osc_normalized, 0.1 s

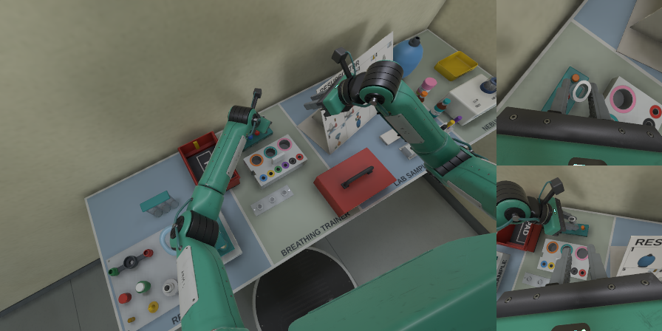R 585 -166 334, 57 30 -76, 46 -89 0, 25. L 717 -71 116, 30 -48 -82, -84 -54 0, 28. Base. Camera 234 160 895, 39 -12 -91, -40 -92 -5

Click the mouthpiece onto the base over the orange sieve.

[0.000, 0.000, 0.000, 0.000, 0.000, 0.000, 0.55, 0.004, -0.022, -0.027, 0.002, -0.011, -0.014, 0.58, 0.000, 0.000, 0.000]
